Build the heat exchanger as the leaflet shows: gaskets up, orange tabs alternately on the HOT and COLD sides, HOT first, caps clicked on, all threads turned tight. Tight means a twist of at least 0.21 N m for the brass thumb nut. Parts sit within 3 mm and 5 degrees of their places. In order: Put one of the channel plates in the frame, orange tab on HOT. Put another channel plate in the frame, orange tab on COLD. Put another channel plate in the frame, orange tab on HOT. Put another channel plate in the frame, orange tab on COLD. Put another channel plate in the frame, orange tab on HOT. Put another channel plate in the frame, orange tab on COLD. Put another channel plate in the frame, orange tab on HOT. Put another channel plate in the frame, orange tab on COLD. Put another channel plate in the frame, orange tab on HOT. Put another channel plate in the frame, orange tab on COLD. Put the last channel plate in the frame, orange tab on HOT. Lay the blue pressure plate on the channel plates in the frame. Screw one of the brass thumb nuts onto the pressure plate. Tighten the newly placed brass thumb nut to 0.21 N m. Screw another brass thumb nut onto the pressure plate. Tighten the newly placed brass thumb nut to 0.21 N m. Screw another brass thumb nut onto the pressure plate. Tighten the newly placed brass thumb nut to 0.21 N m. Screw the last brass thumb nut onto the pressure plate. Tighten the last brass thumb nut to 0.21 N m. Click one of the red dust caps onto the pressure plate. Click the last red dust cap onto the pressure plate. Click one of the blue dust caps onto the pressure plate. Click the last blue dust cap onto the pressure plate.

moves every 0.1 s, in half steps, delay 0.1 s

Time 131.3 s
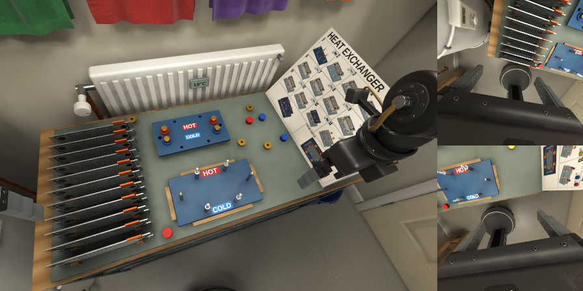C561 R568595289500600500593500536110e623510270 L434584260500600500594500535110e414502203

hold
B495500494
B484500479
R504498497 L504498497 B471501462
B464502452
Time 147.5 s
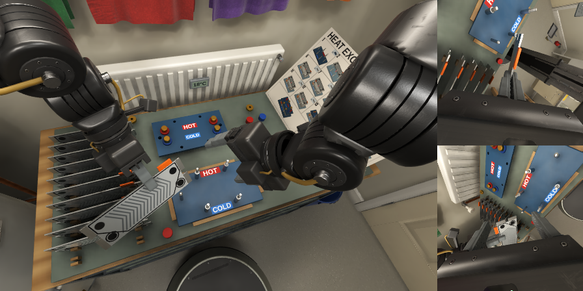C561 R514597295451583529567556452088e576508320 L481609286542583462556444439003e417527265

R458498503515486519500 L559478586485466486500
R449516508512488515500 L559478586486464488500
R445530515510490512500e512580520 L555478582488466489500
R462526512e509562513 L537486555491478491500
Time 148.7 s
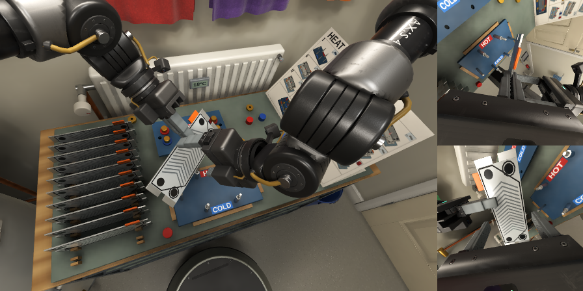C561 R500602298437571532563571468088e576526324 L498603310563571468563429468003e430533274

R478524509
R489510504
R497502501
hold
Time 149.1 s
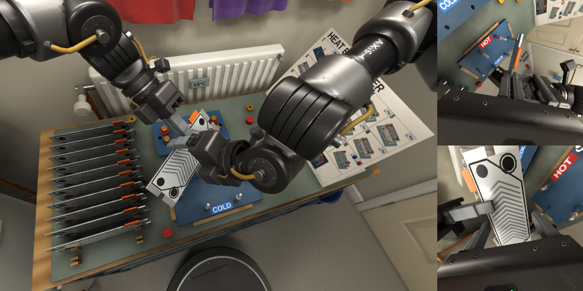C561 R495607300437571531564570468088e576534325 L498603310563571468563429468003e430533274

R500500500500500500478
hold
hold
hold
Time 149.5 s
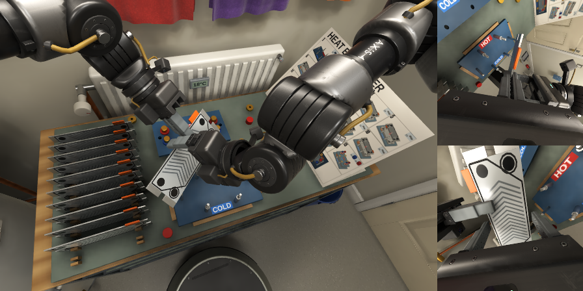C561 R495607300437571531564570468084e576534325 L498603310563571468563429468003e430533274

hold
hold
L500498500500500500519
hold
hold
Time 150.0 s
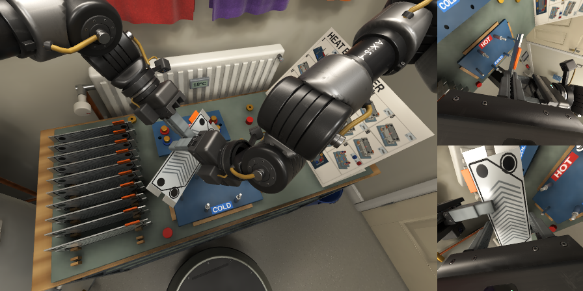C561 R495607300437571532564570468075e576534325 L498603310563571468563429468003e430533274

hold
hold
hold
R505502498 L496496500
R522524491496506496500 L469476504501502503500
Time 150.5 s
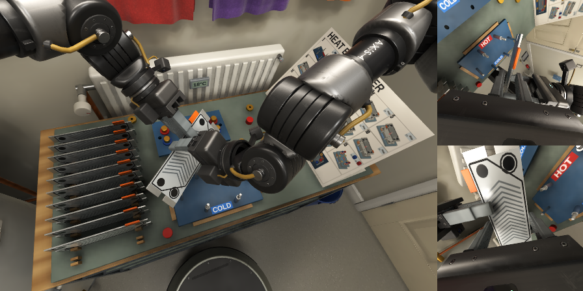C561 R495607300437571531564570468075e576534325 L498603310563571468563429468022e430533274

R542546483491512491500 L438458507504506504500
R541546485485520486500 L425476484512514511500
R531534491480524483500 L429510455519520516500
R521522499479528480500 L435536433520526519500e447478464
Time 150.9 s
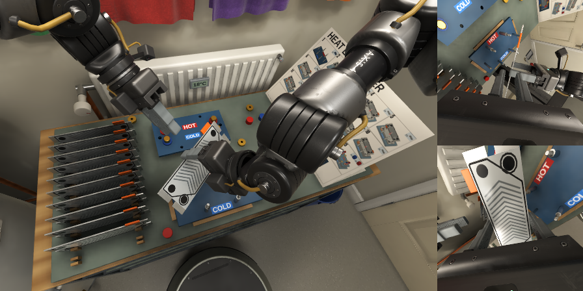C561 R502615298444577531564564458075e574535324 L487598309558575469564434461022e428526272

R520520501479528480500 L434542431521526520500e450478461
R520518501480528478500 L439544431521528520500
R522518500479526480500 L440542433521528520500
R520518497479526480500 L441542434521528520500
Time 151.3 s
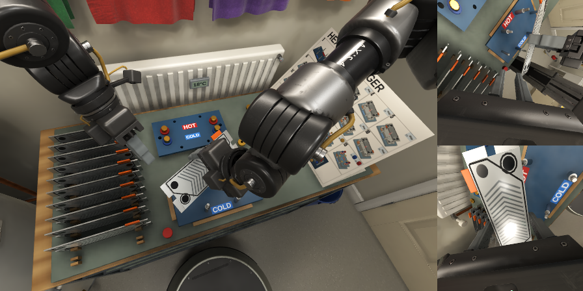C561 R506619298461588528562547437075e567530322 L475606296542586472563449441022e417523264

R519518498479528480500 L440542433521526520500
R517518497479528480500 L438542433521526520500
R520518497479528480500 L438540433520526519500e462492460
R520518497477526479500 L438540433521528520500
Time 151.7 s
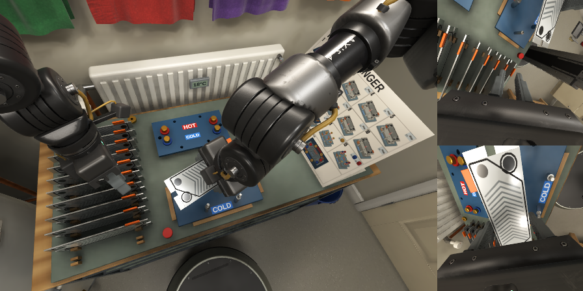C561 R510622297478595520554529421075e565529321 L463615284526594479556467424022e409522257

R520516497478526482500 L440540436521526520500
R520518497478526482500 L440540436521526520500
R520522497480526483500e495510497 L440540436520526519500
R515538497481522484500e496524500 L439540435521528520500
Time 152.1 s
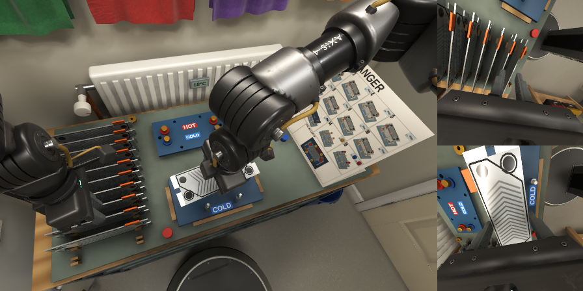C561 R513626297493599507541510409075e565531321 L451623271511599490544486411022e401522249

R510550498488516487500 L443536440520526519500e458540450
R505542498493510492500 L463524459513516513500
hold
hold
